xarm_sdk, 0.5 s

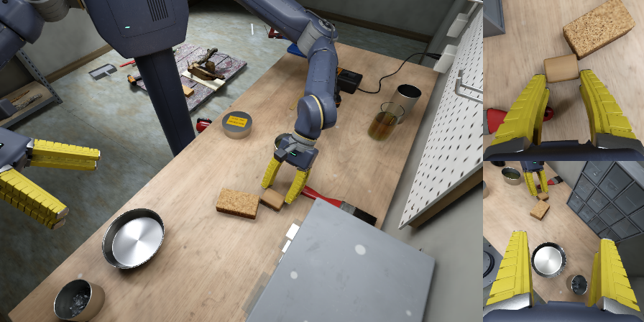R 614 -283 257, 48 67 -57, 87 -42 24, 110. L 700 103 20, 21 -52 -83, -93 -37 0, 57. Camera 957 -143 626, -53 28 -80, 50 87 -3
right.set_servo_cartesian([614.1, -282.5, 256.5, 157.1, -52.0, 82.4])
right.set_gripper_position(849)
left.set_servo_cartesian([699.5, 103.2, 19.9, 179.9, -34.2, -68.2])
left.set_gripper_position(438)

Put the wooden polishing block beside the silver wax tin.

right.set_servo_cartesian([614.2, -282.5, 256.5, 157.1, -52.0, 82.4])
left.set_servo_cartesian([695.0, 100.7, 37.8, 180.1, -34.3, -68.2])
left.set_gripper_position(361)
